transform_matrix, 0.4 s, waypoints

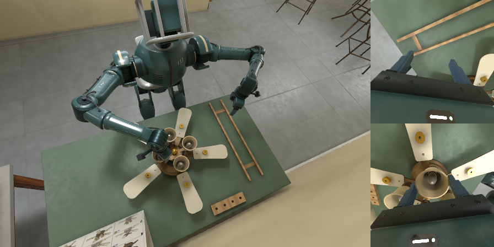R 502 -178 209, 0 0 -100, -90 -44 0, 75. L 375 305 197, 0 0 -100, 83 -56 0, 88. Base. Camera 715 -228 1024, -36 25 -90, 37 92 11
right matrix: 0.439 -0.898 0.005 0.502 -0.898 -0.439 -0.001 -0.178 0.003 -0.004 -1.000 0.209; gripper: 0.075
left matrix: 0.565 0.825 -0.001 0.375 0.825 -0.565 -0.002 0.305 -0.002 0.000 -1.000 0.197; gripper: 0.088
base: 0.000 0.000 0.000

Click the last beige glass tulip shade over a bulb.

right matrix: 0.440 -0.898 0.003 0.502 -0.898 -0.440 0.001 -0.178 0.001 -0.003 -1.000 0.197; gripper: 0.065
left matrix: 0.564 0.825 -0.003 0.376 0.825 -0.564 -0.001 0.305 -0.002 -0.001 -1.000 0.196
